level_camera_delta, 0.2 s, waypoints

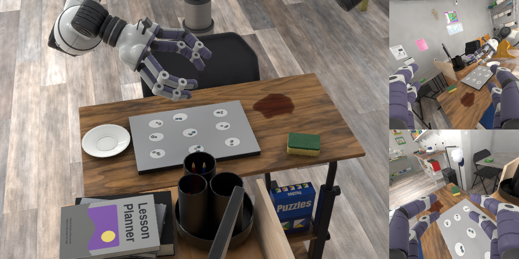R -28 908 1262, 88 41 -25, -35 19 -92, 93, tips 29 -61 234, 29 58 234, -29 58 234, -29 -58 234. L 317 758 1599, -39 7 -92, -85 36 39, 202, tips 29 117 235, 29 -117 234, -29 -117 234, -29 117 234. Camera 1841, -2 67 75, 100 3 0

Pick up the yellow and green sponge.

R550509486499502505493t500504500i500499500m500499500r500501500 L500500500500500500500
